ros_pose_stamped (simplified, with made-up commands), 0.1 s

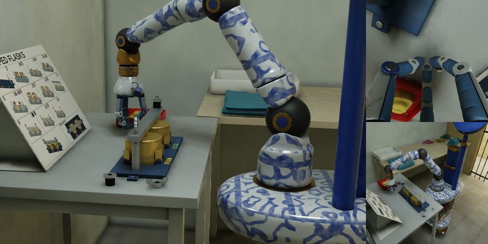R 507 -221 37, 0 -1 -100, 100 -5 0, 14, tips 0 -14 146, 12 7 147, -14 8 147. Base. Camera 222 1305 420, 8 -97 -24, -100 -8 2
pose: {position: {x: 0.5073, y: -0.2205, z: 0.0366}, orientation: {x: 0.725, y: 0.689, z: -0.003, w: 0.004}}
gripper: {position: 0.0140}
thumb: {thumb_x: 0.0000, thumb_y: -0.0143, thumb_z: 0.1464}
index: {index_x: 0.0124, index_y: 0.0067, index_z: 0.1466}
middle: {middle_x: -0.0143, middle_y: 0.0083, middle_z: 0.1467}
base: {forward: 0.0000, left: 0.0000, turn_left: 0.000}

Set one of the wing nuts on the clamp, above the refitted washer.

pose: {position: {x: 0.4942, y: -0.2117, z: 0.0783}, orientation: {x: 0.725, y: 0.689, z: -0.004, w: 0.003}}
gripper: {position: 0.0000}
thumb: {thumb_x: 0.0000, thumb_y: -0.0074, thumb_z: 0.1435}
index: {index_x: 0.0038, index_y: 0.0020, index_z: 0.1419}
middle: {middle_x: -0.0044, middle_y: 0.0029, middle_z: 0.1421}
